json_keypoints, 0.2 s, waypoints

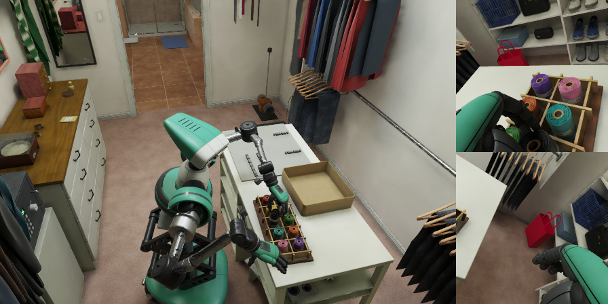R 378 -491 284, 0 0 -100, 100 0 0, 96, tips 15 -12 123, 21 106 124, 4 106 125, -13 107 122, -28 104 102. L 462 -104 131, -14 -20 -97, -82 57 0, 36, tips 15 -20 125, 23 -70 125, 7 -71 125, -10 -40 65, -21 -39 58. Base. Camera 254 -1175 1293, -1 80 -60, 100 2 0
{"right": {"points": [377.8, -491.1, 404.3, 319.7, -491.1, 284.4, 435.7, -491.1, 284.3], "thumb": [15.0, -12.0, 123.1], "index": [21.1, 105.7, 124.2], "middle": [4.0, 106.3, 125.3], "ring": [-12.5, 106.7, 121.6], "little": [-28.2, 104.4, 102.2]}, "left": {"points": [478.7, -79.5, 247.0, 439.2, -88.0, 130.6, 485.0, -119.7, 130.7], "thumb": [15.1, -19.7, 124.6], "index": [23.2, -69.9, 125.0], "middle": [6.7, -70.8, 125.0], "ring": [-9.7, -40.5, 64.8], "little": [-21.3, -39.2, 58.2]}, "base": [0.0, 0.0, 0.000]}

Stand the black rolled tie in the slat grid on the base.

{"right": {"points": [377.7, -491.0, 404.4, 319.6, -491.0, 284.4, 435.6, -491.0, 284.4]}, "left": {"points": [478.8, -79.6, 246.9, 440.4, -88.8, 130.5, 484.1, -119.0, 130.6], "thumb": [15.2, -21.6, 124.3], "index": [23.9, -70.0, 124.6], "middle": [6.7, -70.9, 124.4], "ring": [-9.8, -40.5, 64.9], "little": [-20.8, -39.2, 57.8]}}
